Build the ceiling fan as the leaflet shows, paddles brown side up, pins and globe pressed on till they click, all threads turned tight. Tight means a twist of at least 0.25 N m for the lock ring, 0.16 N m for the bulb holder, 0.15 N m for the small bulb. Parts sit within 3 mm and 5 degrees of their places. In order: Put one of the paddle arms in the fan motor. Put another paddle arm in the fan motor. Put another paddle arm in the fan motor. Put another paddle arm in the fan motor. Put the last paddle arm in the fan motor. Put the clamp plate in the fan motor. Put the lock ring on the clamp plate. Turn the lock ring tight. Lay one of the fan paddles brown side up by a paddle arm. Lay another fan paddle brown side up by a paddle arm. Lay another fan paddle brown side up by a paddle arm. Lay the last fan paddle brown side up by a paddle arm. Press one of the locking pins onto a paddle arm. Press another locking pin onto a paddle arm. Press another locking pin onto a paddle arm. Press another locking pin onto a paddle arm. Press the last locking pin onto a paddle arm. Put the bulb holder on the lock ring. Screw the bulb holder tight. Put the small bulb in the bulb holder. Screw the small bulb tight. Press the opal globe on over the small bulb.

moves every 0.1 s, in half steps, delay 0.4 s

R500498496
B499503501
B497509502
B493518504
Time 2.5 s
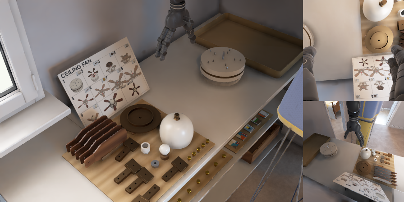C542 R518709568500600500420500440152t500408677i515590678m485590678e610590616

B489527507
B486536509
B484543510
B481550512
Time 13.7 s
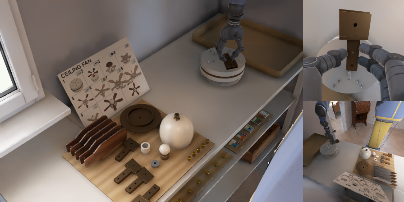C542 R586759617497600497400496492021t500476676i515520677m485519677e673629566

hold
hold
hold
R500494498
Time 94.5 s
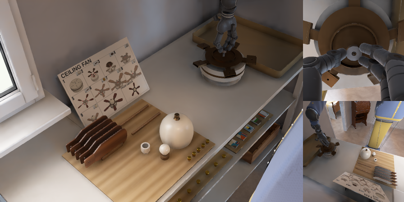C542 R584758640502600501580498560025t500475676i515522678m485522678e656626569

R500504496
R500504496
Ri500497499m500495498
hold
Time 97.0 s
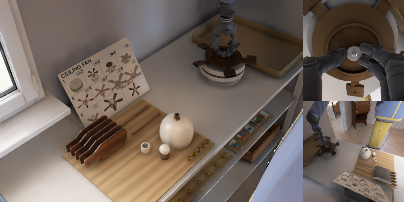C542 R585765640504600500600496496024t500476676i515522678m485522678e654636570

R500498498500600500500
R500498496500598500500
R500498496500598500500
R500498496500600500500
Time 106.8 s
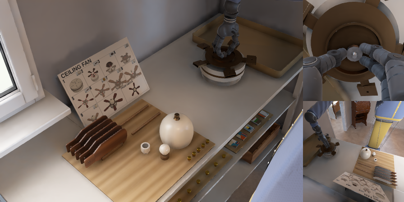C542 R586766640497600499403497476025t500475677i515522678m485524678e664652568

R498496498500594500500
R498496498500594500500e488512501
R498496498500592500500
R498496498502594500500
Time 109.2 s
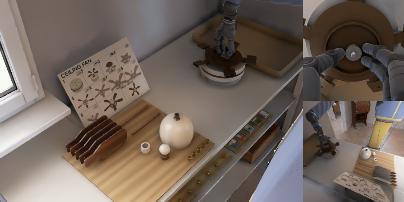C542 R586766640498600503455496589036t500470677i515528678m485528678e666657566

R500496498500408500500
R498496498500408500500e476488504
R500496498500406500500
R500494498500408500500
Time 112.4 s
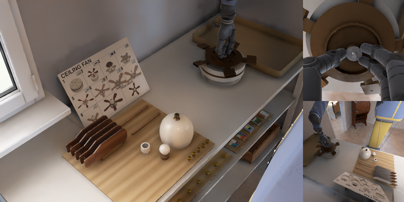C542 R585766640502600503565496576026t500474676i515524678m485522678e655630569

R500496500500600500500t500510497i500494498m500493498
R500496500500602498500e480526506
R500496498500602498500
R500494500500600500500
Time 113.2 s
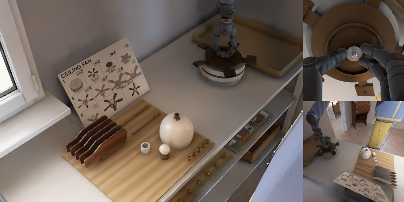C542 R585766640504600499594496465025t500475677i515523678m485522678e654638570

R502494498500598500500
R502496496500598500500
R502494496500598500500
R502496496500596500500e500518498
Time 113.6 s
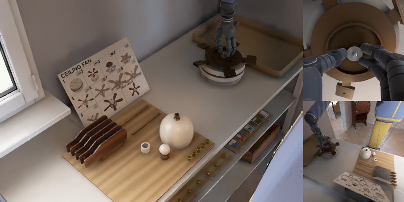C542 R585766641502600496552496414025t500476677i515524678m485522678e655643570

R502496496500596500500
R500496496500596500500
R499494494500596500500
R500494496500596500500
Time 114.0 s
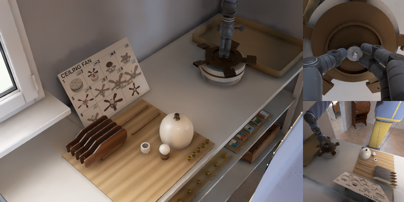C542 R586766641499600496471496404025t500476677i515524678m485522678e659647569

R500494496500592500500
R500494496500592500500e502514498
R500494496500594500500
R498494496500592500500
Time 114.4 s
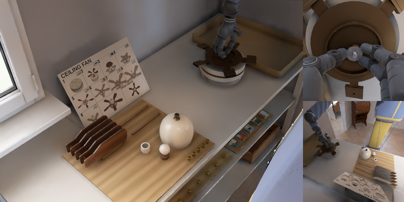C542 R586766640497600497420496441025t500476677i515524678m485522678e662650568

R498494496500594500500
R498494496500594500500e496514498
R498494496500594500500
R498494496500592500500
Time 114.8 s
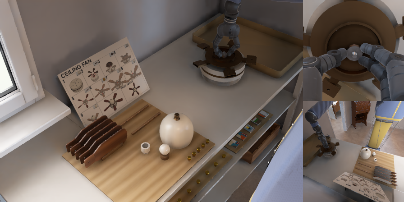C542 R586766640496600500401496516025t500476677i515524678m485522678e665653567

R498494498500592500500
R498494498500594500500e484514501
R498494498502594500500
R498494498502592500500t500509497
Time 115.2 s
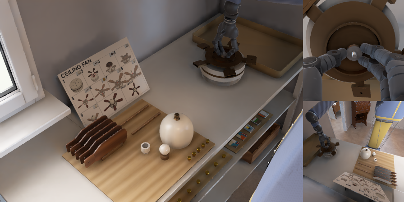C542 R586766640498600502435497576025t500475677i515523678m485521678e666656567

R498494498500580500500t500504499i500497499m500497499
R498494498500564500500t500499500i500501500m500501500e478508504
R498494498502542500500t500498500i500502500m500502500
Rt500498500i500503500m500503500
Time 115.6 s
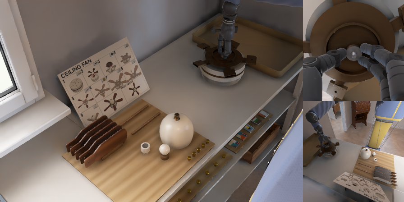C542 R585766640500600504501496600025t500475677i515523678m485521678e666659566

Rt500497500i500504500m500504500
R502496498500500500500i500502500
hold
R502496496500480500500t500500499i500501500m500502500
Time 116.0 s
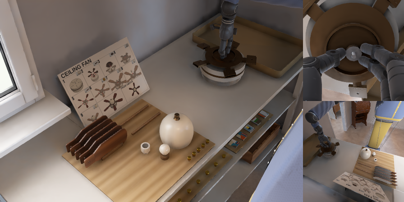C542 R585766640501600504541496591029t500472677i515524678m485523678e664660566

R502496496500450500500m500502500
R502494496500428500500
R502494496500414500500e498490502
R502494498500408500500
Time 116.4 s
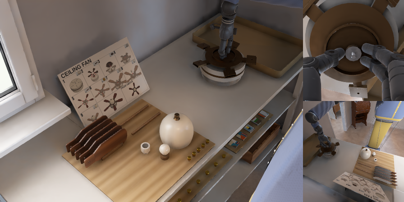C542 R585766640501600504539496592034t500470677i515527678m485526678e664660566

R502496498500408500500
R500496496500408500500
R500496498500406502500e492490503
R500494498500406502500
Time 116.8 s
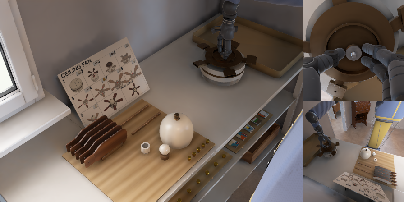C542 R586766640499600504483496599035t500470676i515528678m485528678e666658566

R502494498502408500500
R502496498502408500500
R500496498500408500500e478490506
R500496498500406500500
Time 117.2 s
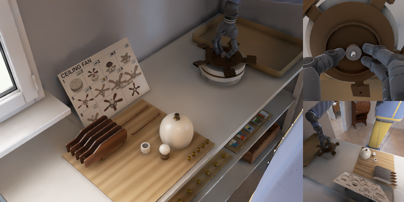C542 R586766640497600502423496564035t500470676i515528678m485528678e666656567

R498494498500408500500
R500496498500408500500
R500496498502406500500
R502496498502406500500e472484506
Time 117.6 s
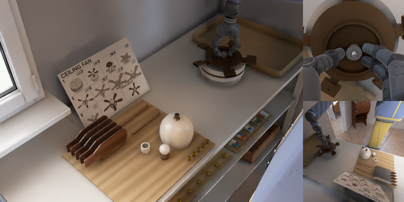C542 R586766640496600500400496499035t500470676i515528678m485528678e665653567

R500496498500404500500
R498494498500404500500
R498496496500404500500
R498496498502404500500
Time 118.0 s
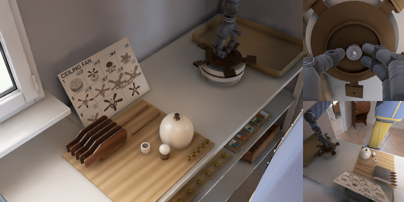C542 R586766640497600497425496434035t500470676i515528678m485528678e662651568

R498496496502404500500
R500496496500404500500e472484502
R500496496500402500500
R498494496502400500500
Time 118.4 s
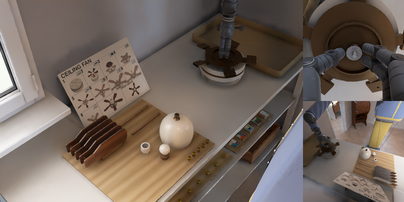C542 R585766641500600496489496401035t500470676i515528678m485528678e658647569

R499496494502400500500
R499496494500398500500
R499496494500400500500e484484501
R500496496500400500500
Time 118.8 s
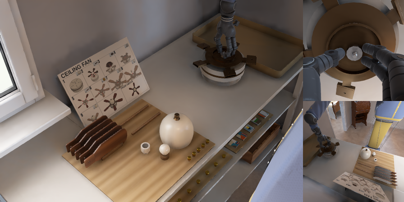C542 R585766641502600496551496414035t500470676i515528678m485528678e655642570

R502496496500398500500
R501496494500398500500
R499496494500398502500e494478501
R501498494500410500500t500508500i500492500m500494500
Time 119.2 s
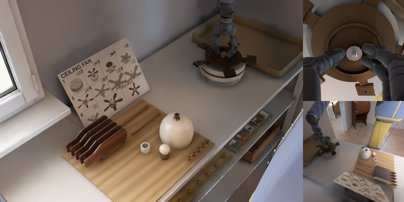C542 R585766640504600499598496483035t500470676i515528678m485528678e654638570

R502496496500430500500t500510500i500490500
R500496496500458500500t500505500i500496500
R502496498500482500500t500501500m500499500
Rt500504498i500498499m500496498
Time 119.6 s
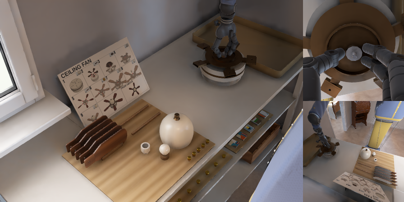C542 R585766640503600502583496556035t500470676i515528678m485528678e654633570

Rt500508497i500495498m500494498
Rt500510496i500494498m500493497
R500496496502518500500
R500496498502546500500
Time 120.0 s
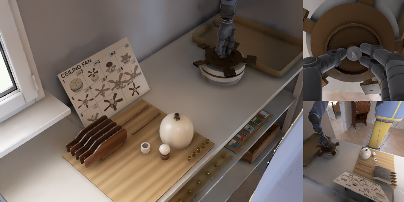C542 R585766640503600503564496576027t500474677i515523678m485524679e654630569

R500496498500572500500m500493498
R500496498500590500500
R500496500500600500500
R502496500500602500500
R502496498500602500500e486524503
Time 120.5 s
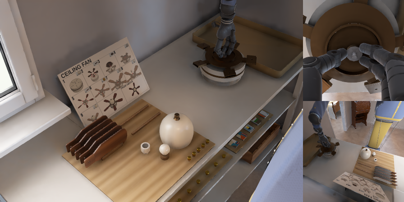C542 R585766640503600503576496565025t500475676i515521677m485524678e655632569

R502496498500600500500
R500496498500602500500
R500496498500602500500
R502496498500602498500
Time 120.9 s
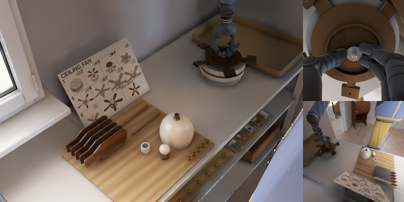C542 R585766640504600500600496507024t500476676i515521677m485524678e654637570

R502496498500600498500
R502496496500598500500
R502496496500596500500e500516498
R502494496500598500500
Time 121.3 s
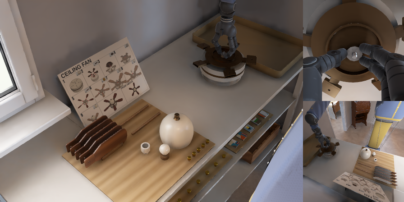C542 R585766641503600497570496428024t500476676i515521677m485524678e655642570

R500494496500598500500
R500496496500596500500
R500496496500596500500
R500496496500596500500
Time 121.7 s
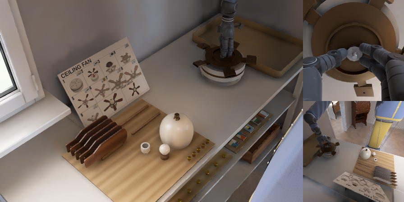C542 R586766641500600496502496400024t500476676i515521677m485524678e657646569

R500496496500594500500
R500496496500594500500e502514500
R500496496500592500500
R500496496500594500500
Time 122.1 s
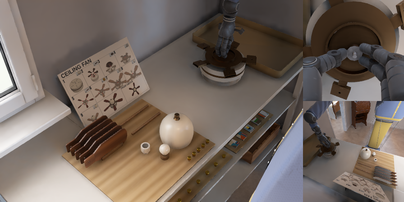C542 R586766640498600497434496425023t500476676i515521677m485522678e661650568

R498496496500594500500
R498498496500594500500m500496499
R498496496500592500500e496516498
R498496496500594500500
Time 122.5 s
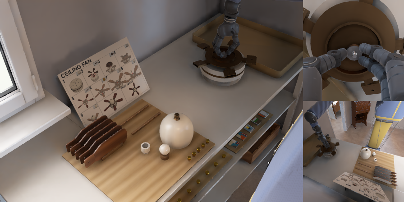C542 R586766640496600499401496486023t500476676i515521677m485522677e664652567

R498498496500594500500
R498498496500592500500t500505499i500498500m500500501e488514501
R498498498500594500500
R498498498500592498500
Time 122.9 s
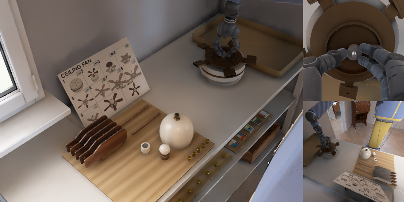C542 R586766640497600501416496554022t500476676i515521677m485521677e666656567

R498500498500594498500i500499500
R498500498502584500500t500503499i500499500e484514501
R498498498502566500500t500500499i500500499
R500498498500546500500t500498500i500501500m500501500
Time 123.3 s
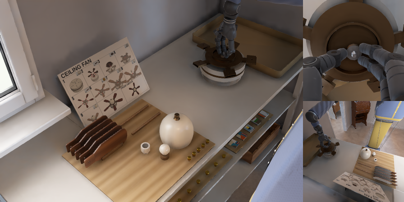C542 R586766640498600503472496596023t500475676i515520677m485521678e666658566

R500500498500522500500t500497500i500503500m500503500
Rt500496500i500505500m500504499
Rt500497500m500504499
Rt500498500i500503500m500503500
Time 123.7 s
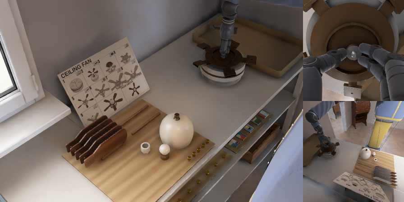C542 R585766640501600504532496595023t500475676i515520677m485521678e664660566

R502494496500486500500t500500501i500503500m500503500
R502494496500458500500i500503501
R502494496500434500500
R502496496500418500500i500502501e498490502
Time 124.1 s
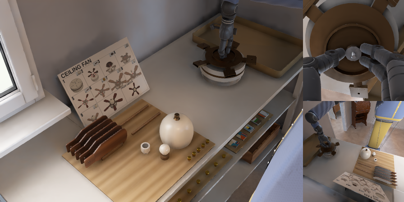C542 R585766640501600504542496591031t500471676i515524677m485525678e664661566

R502496498502410500500t500500499
R500494498502406500500
R502496498500406500500
R500496498500408500500e490490503
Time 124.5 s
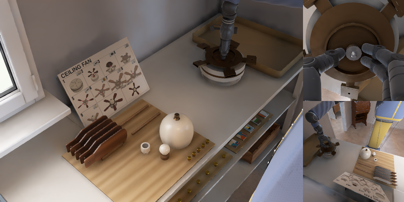C542 R585766640500600504514496599034t500471677i515527678m485527678e665660566

R500496498500406500500
R502496498500406500500
R502496498500408500500
R500494498500406500500e482488504
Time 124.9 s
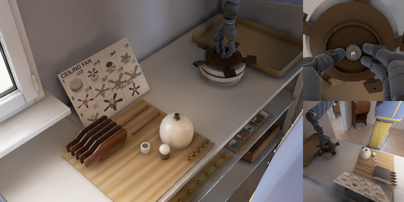C542 R586766640498600503447496585034t500471676i515528678m485528678e667657566

R500496498500408500500
R500496498500408500500
R500496498500406500500
R500496498500406500500
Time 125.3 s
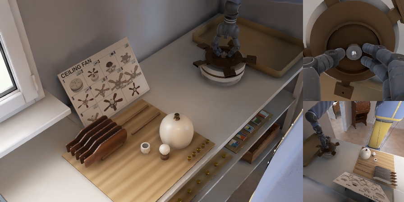C542 R586766640496600501405496529035t500471676i515528678m485528678e666655567

R500496498500406500500e468488507
R500498496500406500500
R498496498502406500500
R498496498502406500500
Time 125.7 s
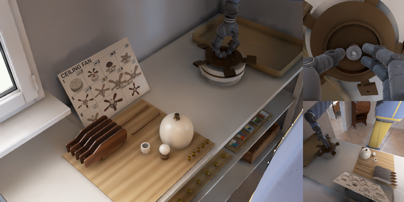C542 R586766640497600498408496460035t500471676i515528678m485528678e663652568

R498496498500404500500e468486503
R500496496500402500500
R498496496500402500500
R498498496500402500500
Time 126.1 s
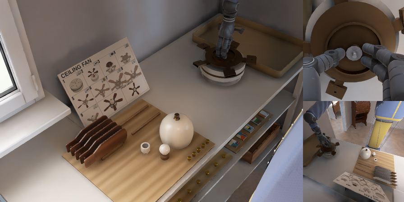C542 R586766640499600496457496410035t500471676i515528678m485528678e659648569

R498498496502400500500t500501500i500497500m500499500
R500498496502416500500t500509501i500495500m500490501e484488501
R502498496500440500500i500495500
R501498494498466500500t500504500i500495500m500499500
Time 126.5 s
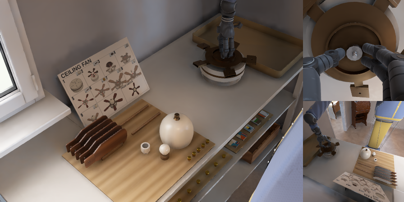C542 R585766641502600496529496404034t500471676i515528678m485528678e656645569

Ri500499500m500497499
R500500496500498500500t500508496i500496498m500493497
Rt500514495i500492497m500488496
R502498496500502500500t500516495i500490497m500487496
